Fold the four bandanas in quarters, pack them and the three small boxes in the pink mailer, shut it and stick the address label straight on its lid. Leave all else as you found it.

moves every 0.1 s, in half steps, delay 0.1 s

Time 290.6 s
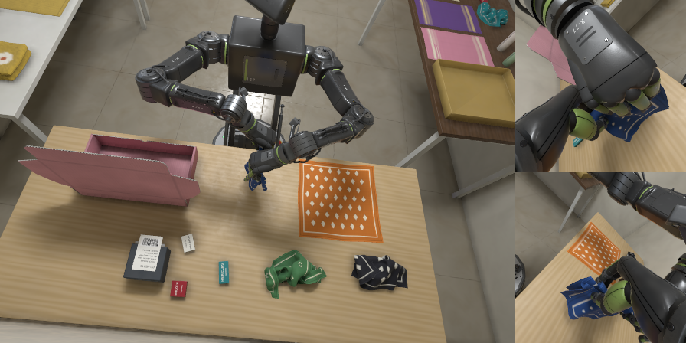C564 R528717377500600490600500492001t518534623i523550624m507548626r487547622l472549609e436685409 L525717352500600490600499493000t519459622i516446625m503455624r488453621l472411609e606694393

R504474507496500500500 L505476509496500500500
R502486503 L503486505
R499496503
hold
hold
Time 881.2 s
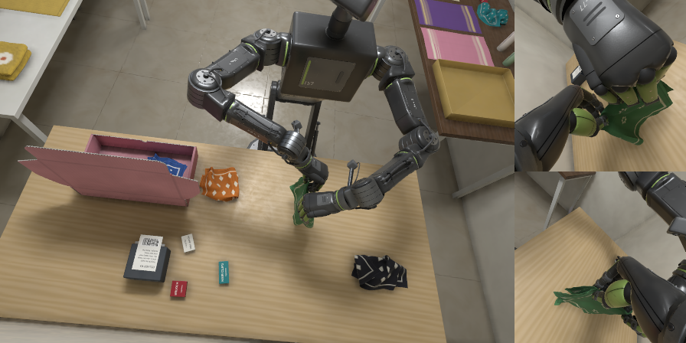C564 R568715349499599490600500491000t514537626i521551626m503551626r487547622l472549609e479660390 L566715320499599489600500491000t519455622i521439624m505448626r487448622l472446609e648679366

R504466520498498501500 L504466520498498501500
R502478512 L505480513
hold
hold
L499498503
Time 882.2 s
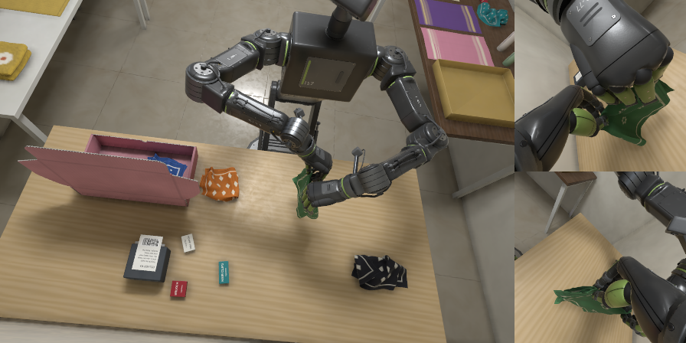C564 R569709352499599489600501492000t514537626i521551626m503551626r487547622l472549609e479658392 L567709323499599488600500492000t519455622i521439624m505448626r487448622l472446609e650677366

hold
hold
hold
hold
hold
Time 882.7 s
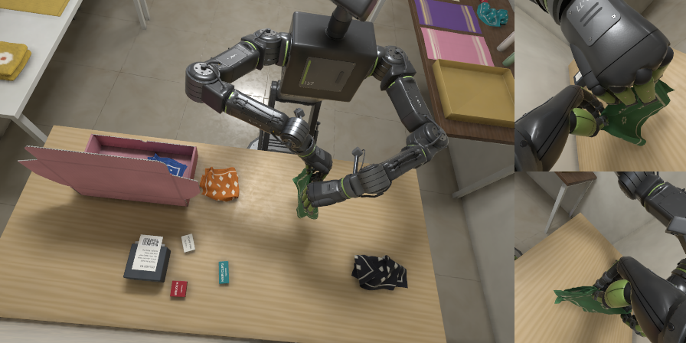C564 R569709352499599489600501492000t514537626i521551626m503551626r487547622l472549609e479658392 L567709323499599488600500492000t519455622i521439624m505448626r487448622l472446609e650677366

hold
hold
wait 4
R496492505 L497492502
R490486503497498499500 L492486502500498500500
R483482503 L487480505
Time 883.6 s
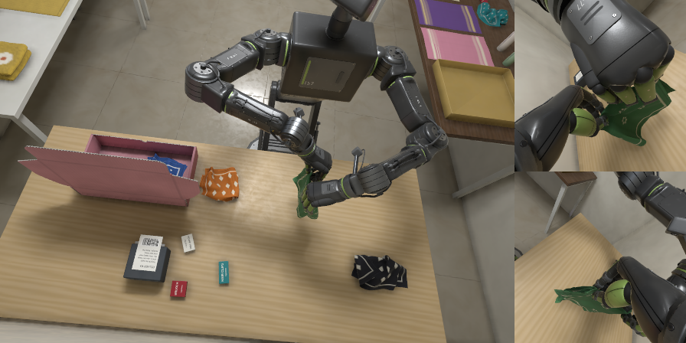C564 R568707352499599488600500493000t514537626i521551626m503551626r487547622l472549609e478658392 L566708323499599488600500493000t519455622i521439624m505448626r487448622l472446609e649676366

R480480504500496500500 L483478507497496499500
R480476504 L482478505
R481476503500498500500 L484478504500498500500e480482497
R485482502501498502500 L487482505e486484499
R490488503 L493488504500498500500
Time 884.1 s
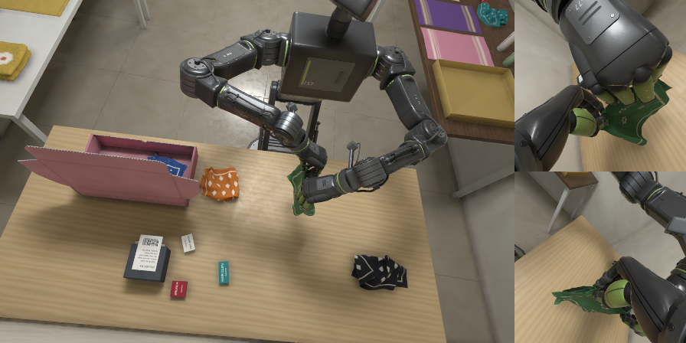C564 R562702352499599488600500496000t514537626i521551626m503551626r487547622l472549609e474658395 L561703324500599488600499495000t519455622i521439624m505448626r487448622l472446609e646672366

R497492502 L498492501
L501496502
hold
hold
hold
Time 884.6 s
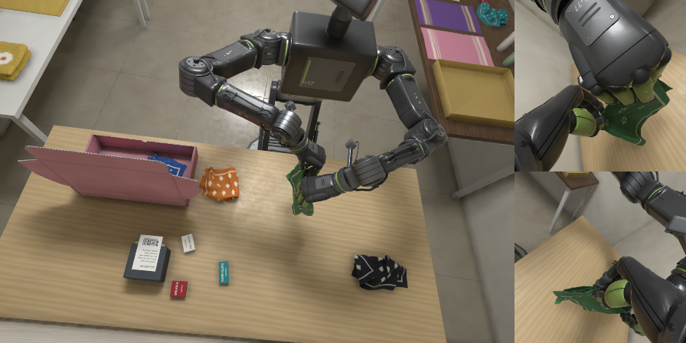C564 R561701352499599488600501496000t514537626i521551626m503551626r487547622l472549609e474657396 L560702324500599488600500496000t519455622i521439624m505448626r487448622l472446609e645671366

hold
L503498501
L502498499
hold
hold
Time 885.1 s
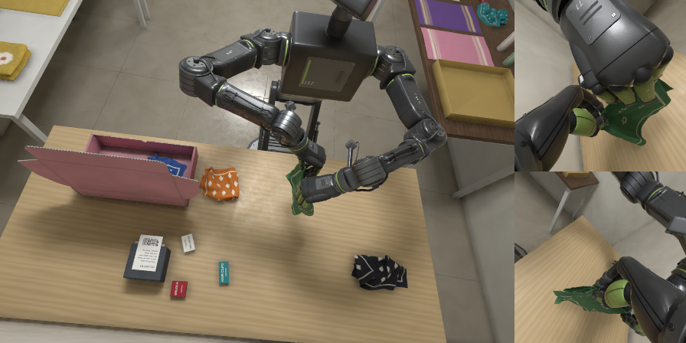C564 R561701352499599488600501496000t514537626i521551626m503551626r487547622l472549609e474657396 L560702324500599488600500496000t519455622i521439624m505448626r487448622l472446609e645671366

hold
hold
L502498503 B497494500
B493483500
B488471500
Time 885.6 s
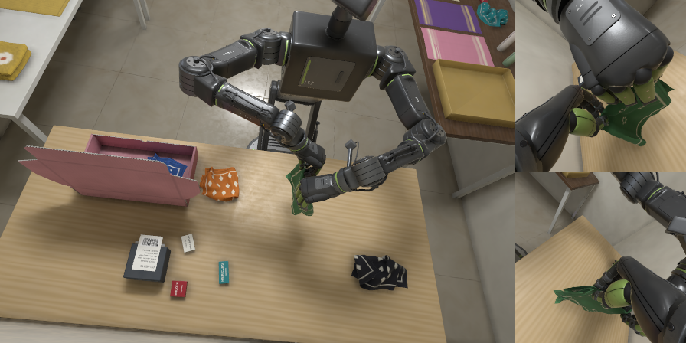C564 R560702353498599489600501496000t514537626i521551626m503551626r487547622l472549609e471657397 L559703325499599488600500496000t519455622i521439624m505448626r487448622l472446609e642671367

B483460500
B479452499
R494498506499498498500 B477448499
B477446500
R506500499500500500500 B477447500
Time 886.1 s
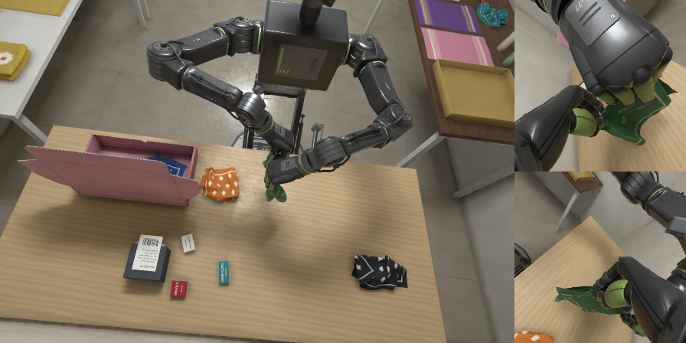C564 R533701367499599488600500496000t514537626i521551626m503551626r487547622l472549609e446657410 L532702339500599487600499496000t519455622i521439624m505448626r487448622l472446609e617671380

B479452500
R504498500 B482459500
B486467500
B491477500
B496489500
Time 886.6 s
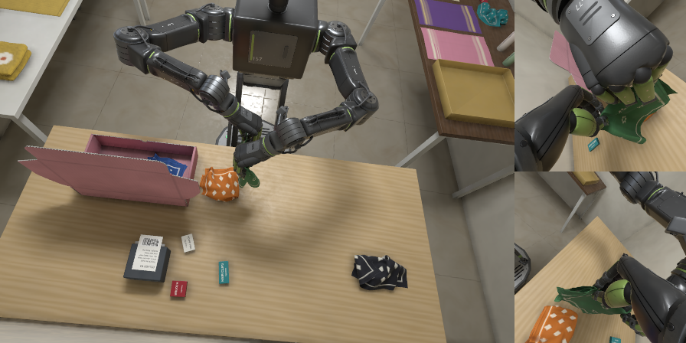C564 R513701377500599488600500496000t514537626i521551626m503551626r487547622l472549609e428657419 L512702349500599487600499496000t519455622i521439624m505448626r487448622l472446609e599671390

B499496500
B500495500
B500489500
B500482500
B500475500
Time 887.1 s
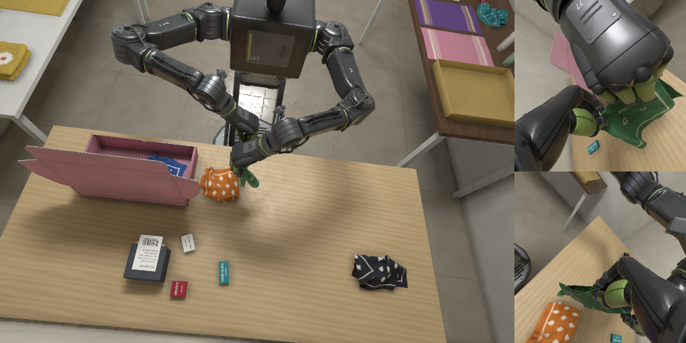C564 R511702377499599488600501496000t514537626i521551626m503551626r487547622l472549609e423657421 L510703349499599488600500496000t519455622i521439624m505448626r487448622l472446609e594671391

B500470500
B500465500
B500461500
B500457500
B500453500
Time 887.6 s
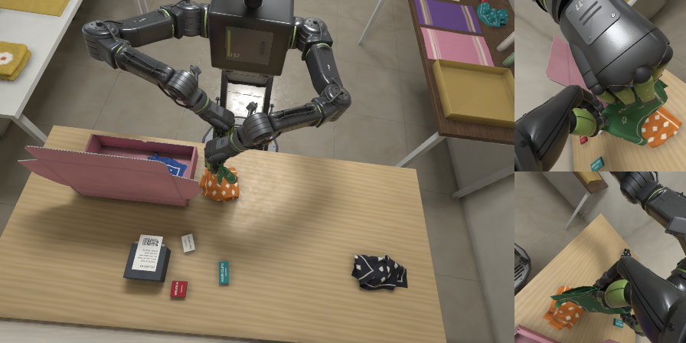C564 R488701379499599488600500496000t514537626i521551626m503551626r487547622l472549609e401657423 L488702351500599488600500496000t519455622i521439624m505448626r487448622l472446609e572671393

B500449500
B500445500
B500442500
B500440500
B500440500
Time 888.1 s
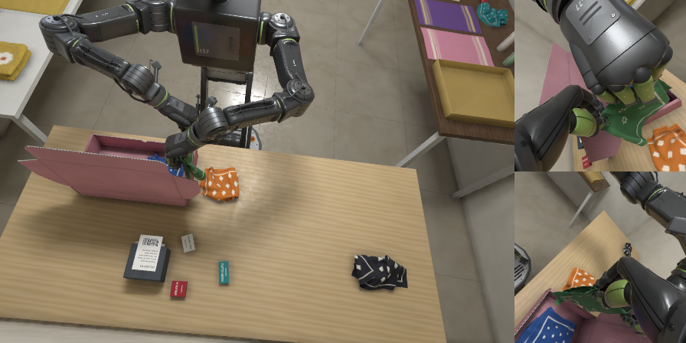C564 R458701382499599488600500496000t514537626i521551626m503551626r487547622l472549609e370657425 L457702353500599488600500496000t519455622i521439624m505448626r487448622l472446609e541671395

B500438500
B500436500
B500437500
B500437500
B500438500
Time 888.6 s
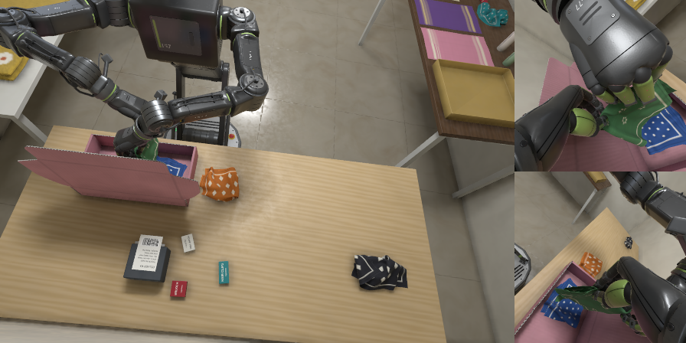C564 R423701384499599488600500496000t514537626i521551626m503551626r487547622l472549609e336657428 L422702356500599488600499496000t519455622i521439624m505448626r487448622l472446609e507671398

B500438500
B500440500
B500442500
B500446500
B500449500
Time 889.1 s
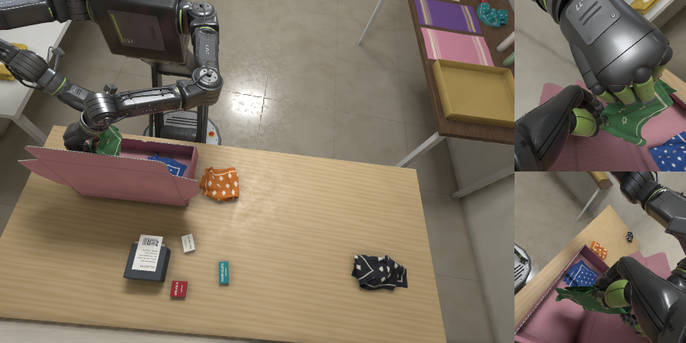C564 R390701387500599488600500496000t514537626i521551626m503551626r487547622l472549609e303657430 L389702358500599488600499496000t519455622i521439624m505448626r487448622l472446609e474671400

B500452500
B500457500
B500460500
B500465500
B500471500
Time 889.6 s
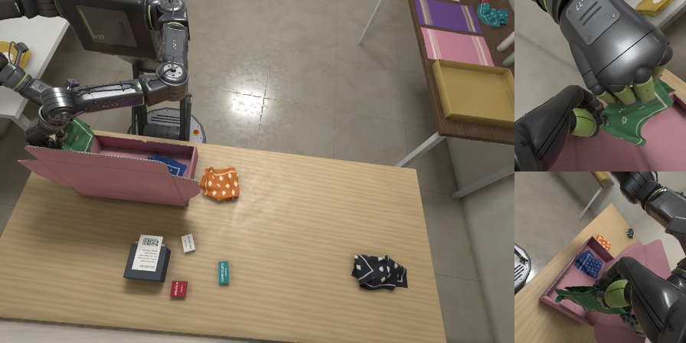C564 R367701388499599488600500496000t514537626i521551626m503551626r487547622l472549609e280657432 L366702360500599488600499496000t519455622i521439624m505448626r487448622l472446609e451671402

B500476500
B500481500
B500486500
B500492500
hold
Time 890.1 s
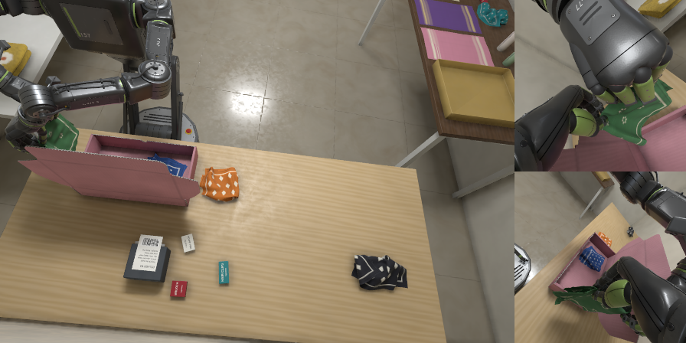C564 R358701389499599488600500496000t514537626i521551626m503551626r487547622l472549609e271657432 L357702361500599488600499496000t519455622i521439624m505448626r487448622l472446609e442671402

hold
hold
hold
hold
hold
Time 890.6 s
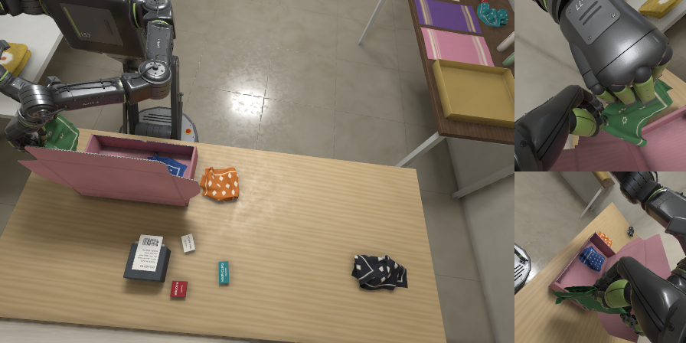C564 R358701389499599488600500496000t514537626i521551626m503551626r487547622l472549609e270657433 L357702361500599488600500496000t519455622i521439624m505448626r487448622l472446609e441671402

hold
hold
hold
hold
hold
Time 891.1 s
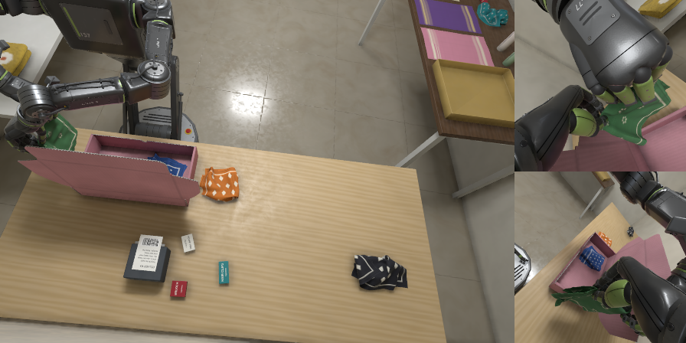C564 R358701389499599488600500496000t514537626i521551626m503551626r487547622l472549609e270657433 L357702361500599488600500496000t519455622i521439624m505448626r487448622l472446609e441671402

hold
hold
hold
hold
hold
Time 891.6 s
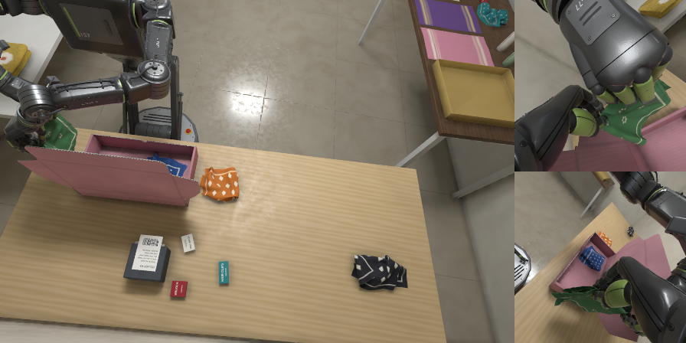C564 R358701389499599488600500496000t514537626i521551626m503551626r487547622l472549609e270657433 L357702361500599488600500496000t519455622i521439624m505448626r487448622l472446609e441671402

hold
hold
hold
hold
hold
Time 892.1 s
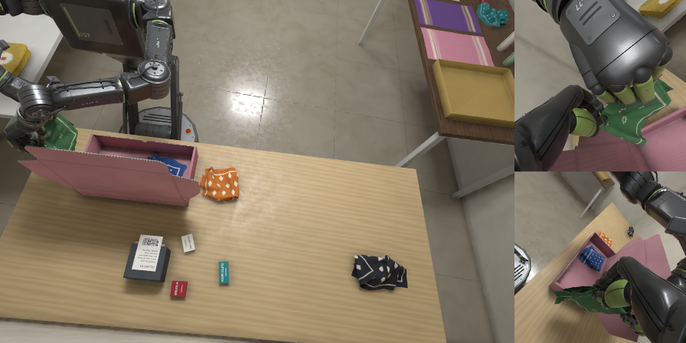C564 R358701389499599488600500496000t514537626i521551626m503551626r487547622l472549609e270657433 L357702361500599488600500496000t519455622i521439624m505448626r487448622l472446609e441671402

hold
hold
hold
hold
hold
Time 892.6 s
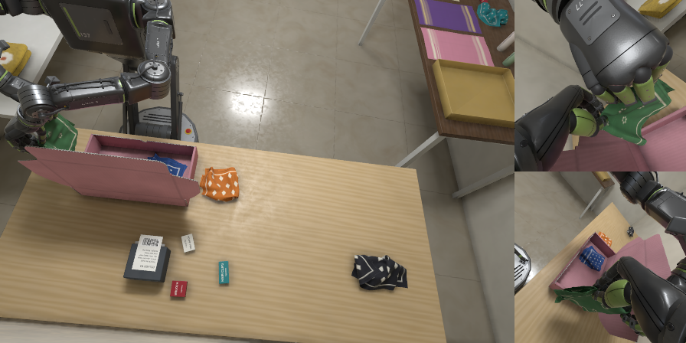C564 R358701389499599488600500496000t514537626i521551626m503551626r487547622l472549609e270657433 L357702361500599488600500496000t519455622i521439624m505448626r487448622l472446609e441671402

hold
hold
R494508501 L494506501
R487518501 L488518500
R481528499500498500500 L483530498500498500500
R481536499 L485536497
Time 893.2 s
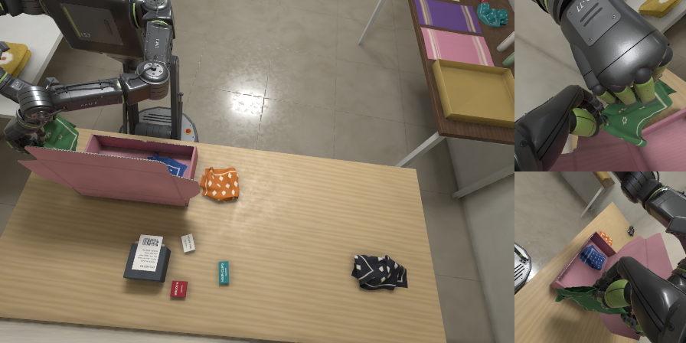C564 R356704389499599488600500496000t514537626i521551626m503551626r487547622l472549609e269660434 L355705360500599488600500496000t519455622i521439624m505448626r487448622l472446609e439673402

R488542500498498501500 L490540499501498502500
R498544501 L498544501
R504544503 L506546503
R508542502e505514493 L511542503
R516532500499500503500e515506485 L514530501499500503500
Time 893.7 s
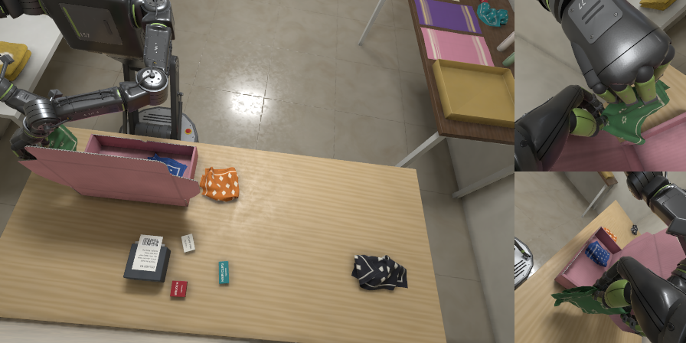C564 R354716388499599488600500497000t514537626i521551626m503551626r487547622l472549609e267666433 L353718360500599488600500497000t519455622i521439624m505448626r487448622l472446609e440680402

R525520500500500504500e524500477 L523518501498500505500
R538512499499500507500e533490473 L538510499499500507500
R550508500499502507500 L550510500500500509500
R556506498499502507500 L555508499500502509500
R554506498499500507500 L554508498499502507500e546510513
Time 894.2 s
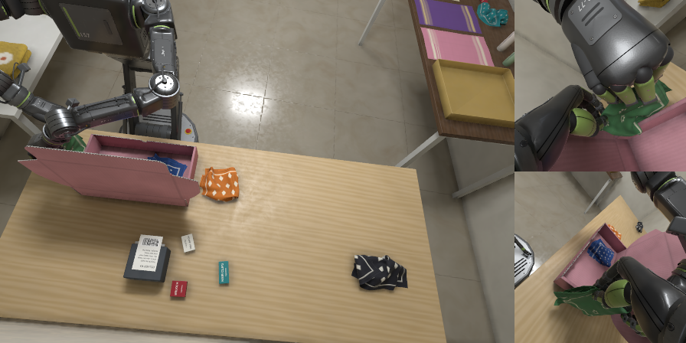C564 R363722388494599488600505497000t514537626i521551626m503551626r487547622l472549609e277664426 L362723359494599488600506497000t519455622i521439624m505448626r487448622l472446609e451686404

R546512497499500507500 L547512499501500506500
R541516500499502507500 L540516498501500506500
R537522500499502507500 L537522500501502506500
R534526499499500507500 L536526498499502507500
R534530499499500507500e546500479 L534532499499500507500
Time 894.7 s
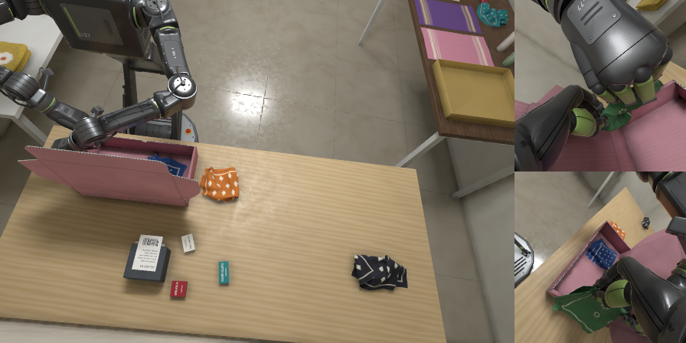C564 R374727387487598488599513496000t514537626i521551626m503551626r487547622l472549609e289663418 L374728358487598488599512496000t519455622i521439624m505448626r487448622l472446609e461691408

R532532500498500505500 L530532501501500506500
R523526501500502504500 L523526501501502506500
R514518501499502503500 L514518501
R505508502 L505508502
L499500503
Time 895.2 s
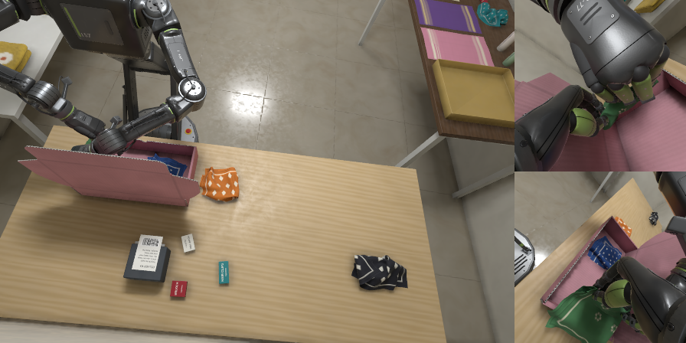C564 R381734386482598488598517495000t514537626i521551626m503551626r487547622l472549609e297664415 L380735358482598489598517495000t519455622i521439624m505448626r487448622l472446609e465696411

hold
hold
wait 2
R497498502 L498498501
L497498502
L497496502
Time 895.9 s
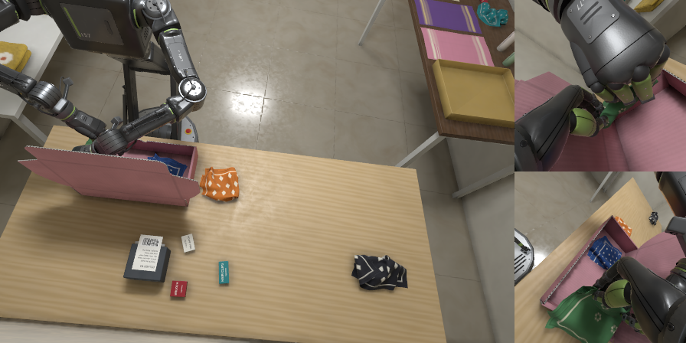C564 R381734386482598488598517495000t514537626i521551626m503551626r487547622l472549609e296664415 L380735357482598489598517495000t519455622i521439624m505448626r487448622l472446609e465696411

hold
hold
L499498503
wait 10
R504506503501500502500 L504504503499500503500
R510514501500500504500 L510512501500500504500
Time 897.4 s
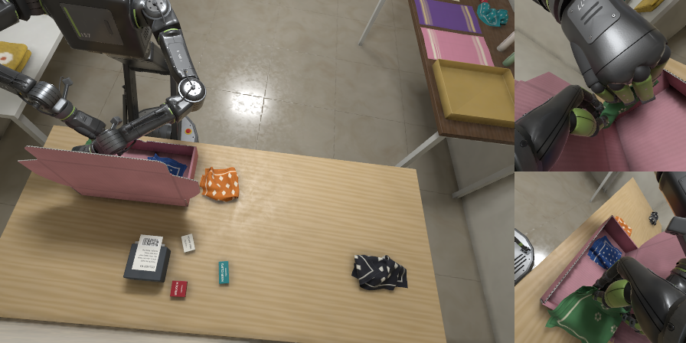C564 R381735386482598488598518495000t514537626i521551626m503551626r487547622l472549609e297664415 L380736358482598488598518495000t519455622i521439624m505448626r487448622l472446609e465696412

R517520502499500507500 L517522502499500507500
R521524500500500509500 L521526500500500509500
R523528501500502509500 L523528501500502509500
R523528501499502507500 L523528501500502509500
R521528500498500508500 L522528502500502509500
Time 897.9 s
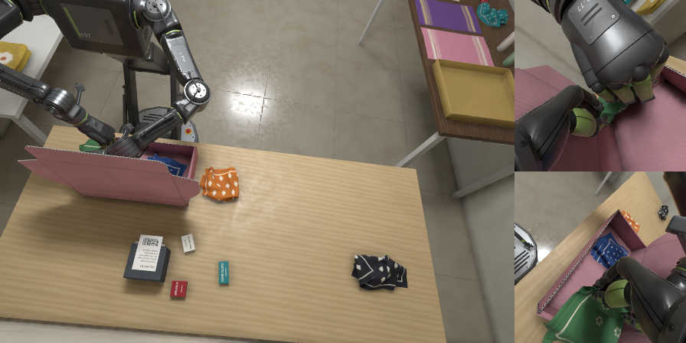C564 R386742386474596489597525494000t514536626i521551626m503551626r487547622l472549609e307667412 L386743357474596489597525494000t519455622i521439624m505448626r487448622l472446609e468703415

R521528500498500508500 L521528500500500509500
R521528500500502509500e546508493 L521528500499500507500
R522528502500502509500 L521528500499502507500
R522526502499500507500 L519528501500502509500
R519530501499500507500 L519530501500500509500
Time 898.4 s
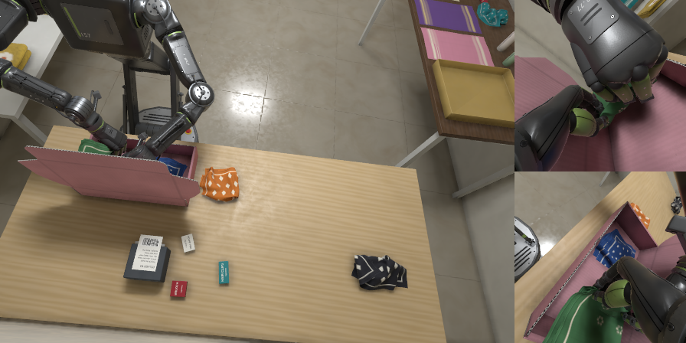C564 R392751385466594490594533494000t514537626i521551626m503551626r487547622l472549609e318670410 L392751357466593489594533493000t519455622i521439624m505448626r487448622l472446609e470709419

R520528498499502507500 L519528501499500507500e500516509
R521528500499502507500e537532497 L521528500499502507500e499512507
R522528502499500507500e533542498 L521528500499502507500
R522528502499500507500e533548502 L522528502499500507500e497512504
R521526500498502505500e530546504 L522526502501500506500e492516507
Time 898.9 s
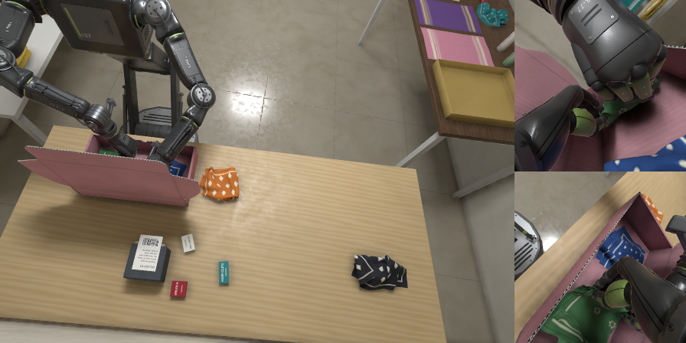C564 R398758385460591490592540493000t514537626i521551626m503551626r487547622l472549609e326676410 L397759356460591490591540493000t519455622i521439624m505448626r487448622l472446609e470713422

R523526501499500503500e532546505 L522524499
R523526503500500504500e530548509 L522526502499500503500
R522522502e528546510 L523522501499500503500
R519518501499500503500e528534510 L521518500
R512512500e518524508 L512510500501500502500
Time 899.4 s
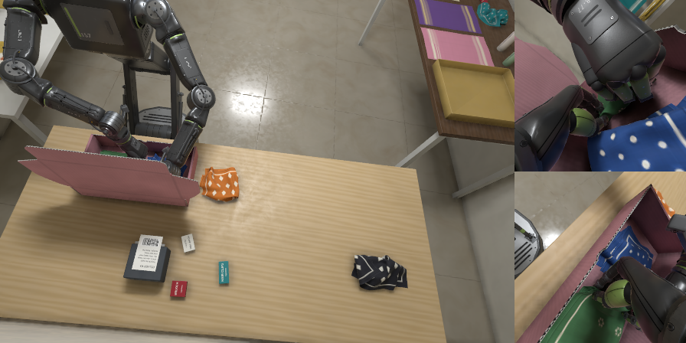C564 R405766384456589490590543493000t514536626i521551626m503551626r487547622l472549609e336690412 L404767356456589490590543493000t519455622i521439624m505448626r487448622l472446609e469717424

R505504502 L504504503
hold
hold
hold
R503498501 L503498501
R507498501e514512504 L509498500
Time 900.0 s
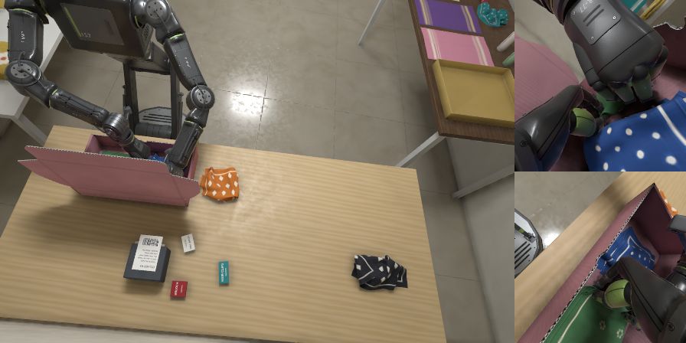C564 R406767384456589490590544493000t514536626i521551626m503551626r487547622l472549609e337692412 L405768356456589490590544493000t519455622i521439624m505448626r487448622l472446609e469717424

R513498502e517520506 L514498501
R515496503e516516507 L517496502
R513496502e517512506 L513496502
R508498502e515512506 L507496501
Re506508503 L503498501
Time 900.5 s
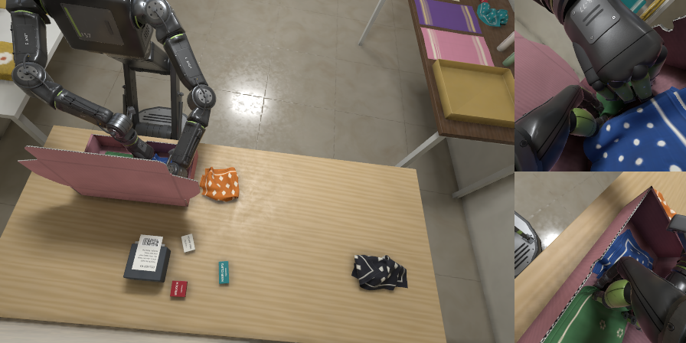C564 R409766384456589490590544493000t514536626i521551626m503551626r487547622l472549609e340695414 L409767355456589490590544493000t519455622i521439624m505448626r487448622l472446609e470717424

hold
hold
L499496503
hold
hold
hold
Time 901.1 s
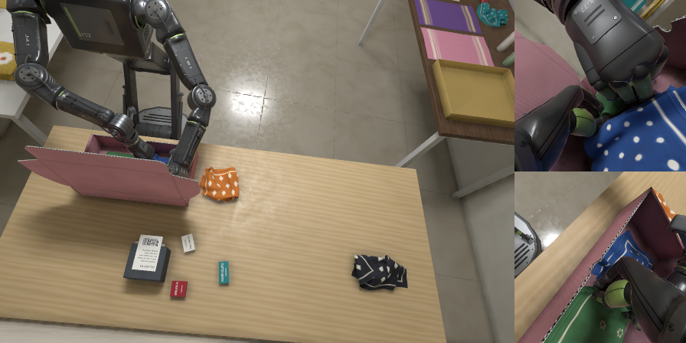C564 R410766384456589490590543493000t515536626i521551626m503551626r487547622l472549609e340696414 L409767355456589490590544493000t519455622i521439624m505448626r487448622l472446609e470717424

Rt503524491i499488496m501493497r500501500l500501500 Lt498489495i499506498m500506497r500499500l500499500
Rt502512495i499498499m501502498r500507500l499506501 Lt497500499i500501500m499498499r500494500l500494500
Rt501496498i499511500m501509498r500515500l499515501 Lt496513502i500496501m500489500r500489500l500488500
Rt500490499i500517501m501515499r500517501l500518500 Lt496518502i500494501m500486500r500486500
Rt500487500i500517499m500514500r501510500l501512500 Lt497518502i500494501m500487500r500491500l500492500
Rt500491500i500510499m500508501r500507499l501506499 Lt499509501r500495500l501495500
Rt500497500i500502499l501503499 Lt500506501
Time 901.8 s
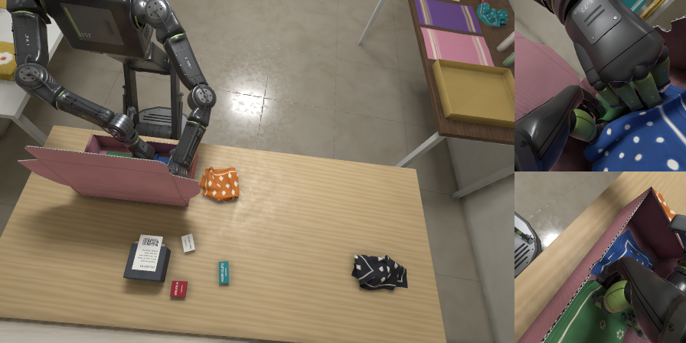C564 R410766384456589490590543493025t515527625i521567626m504567625r488564622l472567610e340696414 L409767355456589490590544493022t515470624i521433626m504434625r487433622l472433609e470716424

Lt500505501
Rt500501500i500499500 Lt500506501l500499500
Lm500501500
Lt500506501
Lt500507501
hold
Lt500507501
Lt500508501
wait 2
R507488501e514508504 L508492502t501508502
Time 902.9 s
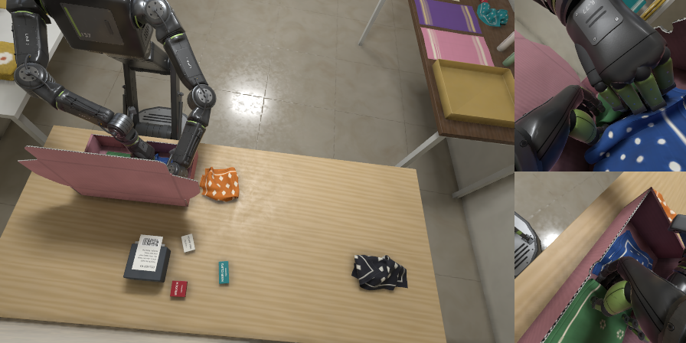C564 R410766384456589490590543493026t515526624i521567625m504568626r487567621l473570609e340696414 L409767355456589490590544493025t515473624i521433626m504433625r487432622l473430609e470716424

R514478501e519508505 L516482500
R522468502e522500506 L521468500499500498500
R523458501500500496500e519488501 L522458502498500497500t500498500
R523450501500500491500e508480498 L524452503500500491500t499495499
R520450503500498488500 L522450502500500488500t499494499
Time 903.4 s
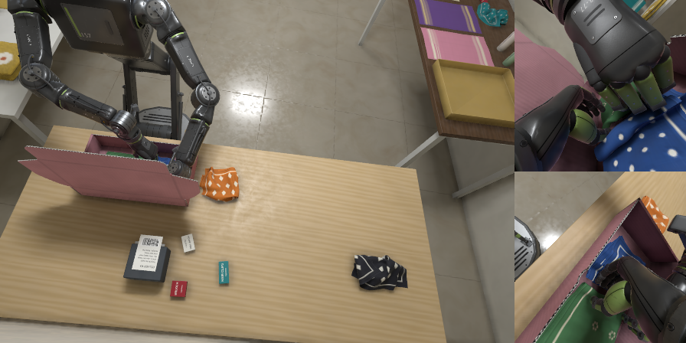C564 R415759383458590490591542493026t515526624i521567625m504568626r487567621l473570609e344694415 L415760355458590490591542493031t516479626i521433626m504433625r487432622l473430609e476712425

R516450500499498487500 L516448500499498487500
R513450499498498485500e491476491 L513450499499498487500
R510450501498498485500e482474492 L508450502500498484500
R504448503500498484500 L505446502500498484500
R501448502499498482500 L503446501499498482500
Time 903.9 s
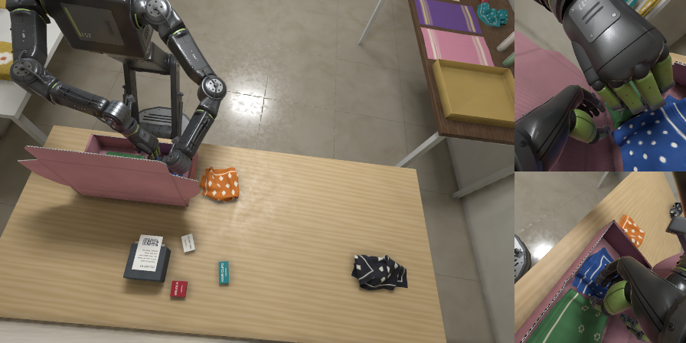C564 R420746383470595489596529494026t515527624i521567625m504568626r487567621l473570609e339688412 L419747355471595489596529494026t515474625i521433626m504433625r487432622l473430609e481703424

R498448501499498482500 L499446503498498480500
R498446501501498481500e471480493 L499446503498498480500
R499448503501498481500e473470492 L499448503499498482500
R499458503498498485500e478470494 L498456501501498486500
R497472502499498489500e486484496 L497470504501498490500
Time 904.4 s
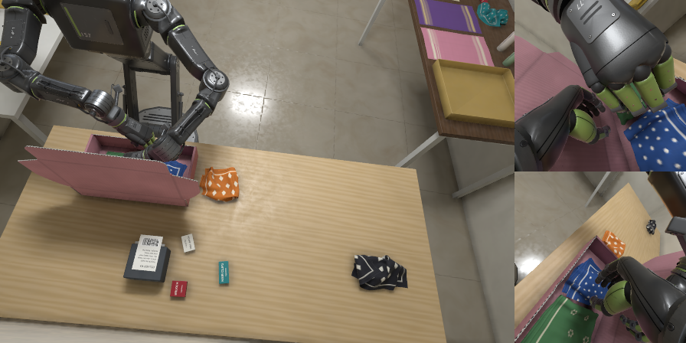C564 R421733383486598488599514496026t515527624i521567625m504568626r487567621l473570609e332684411 L420734354486598488599513496026t515474625i521433626m504433625r487432622l473430609e482695422

R497482502e495492498 L497482504
L498494501499500498500
hold
hold
L497496504
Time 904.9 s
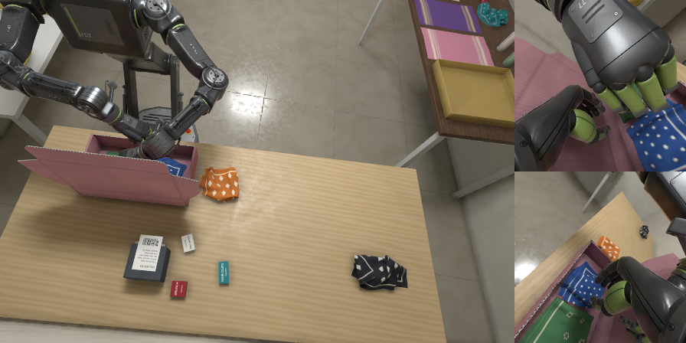C564 R421729383491599488600509497026t515526624i521567625m504568626r487567621l473570609e329681410 L420730354491599488600509497026t515474625i521433626m504433625r487432622l473430609e482692421

hold
hold
R497500504
hold
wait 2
R497510502501500497500 L497512504t500504500i500496500m500496500r500496500l500496500
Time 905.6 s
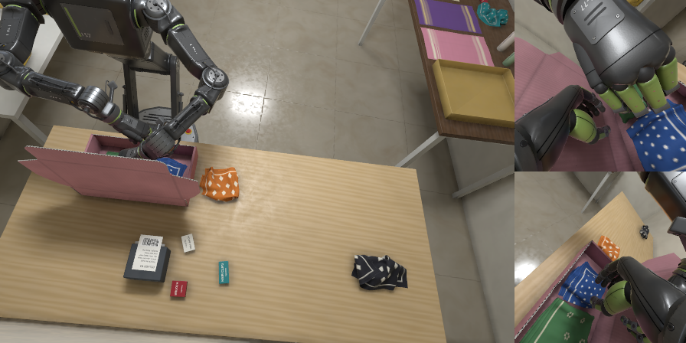C564 R421730383491599488600509497026t515526624i521567625m504568626r487567621l473570609e329681410 L420730354491599488600509497026t515474625i521433626m504433625r487432622l473430609e482692421

R496526500 L497528504501500497500
R495542498500498496500 L497542502500498496500e497506499
R495552498499496494500 L496550500499496494500e496512500
R493556499500496496500 L497554502499496494500e494520501
R493556499500498496500 L497556504499498494500e493520499
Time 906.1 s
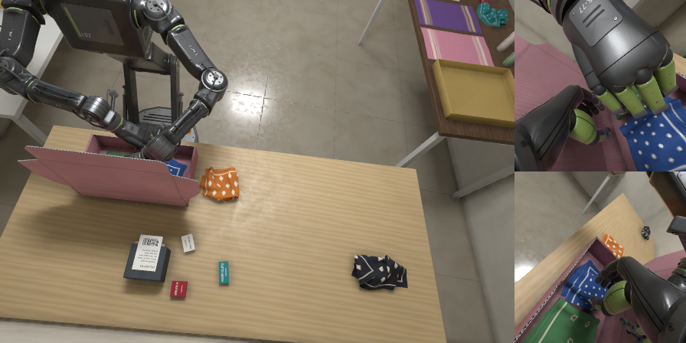C564 R420742382495599488600505499026t515526624i521567625m504568626r487568621l473570609e327690411 L420743354495599488600505499034t515478625i521429626m504429625r487428622l473426609e481696422

R494556501499498494500 L497554504499498494500
R494554501499496494500 L497552504500498496500
R496542500500498496500 L497540502500498496500
R496528500501498497500 L497528502
R498512501 L497512504
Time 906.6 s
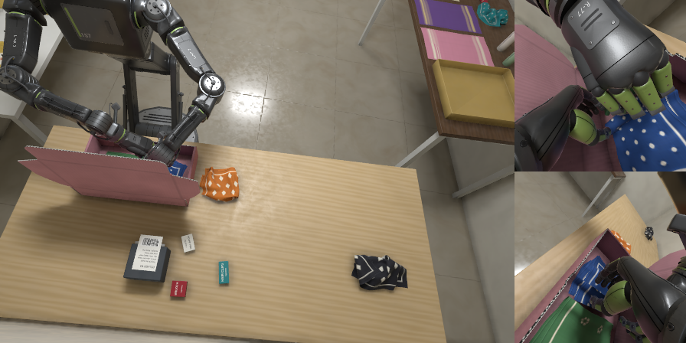C564 R420755382499599488600501501026t515526624i521567625m504568626r487568621l473570609e326699413 L420756354500599488600500501034t515478625i521429626m504429625r487428622l473426609e479700422

hold
R497498504
hold
Rm500499500r500497500l500497500 L498498501t500492500i500506500m500505500r500505500l500505500
R498502501t500505499i500498499m500498499 L498502501
R498510501t500503500i500497500m500497500 L497508502i500506500m500505500r500506500
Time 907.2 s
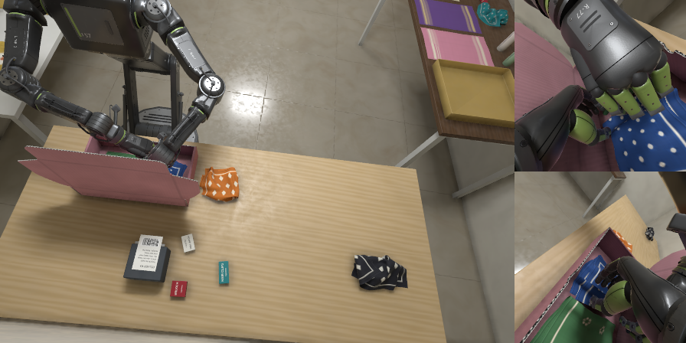C564 R419755382500599488600501501025t515527624i521567625m504567626r487566621l473568609e326700413 L420756354500599488600500501028t515475625i521432626m504431625r487431622l473429609e479701422

R497516504t500506499i500497500m500498500 L497516502t501496499i500503499m500501500l500503500
R497520502t501512497i500494499m500497499 L497520502t501492498i500505499m500502500r500507500l500507500
R497522502t500501500i500499500m500499500 L495520503t500500499i500501500r500501500l500502500
R497524502t500496501 L495520503t500502500
R497522502i500503501e505508504 L495522503
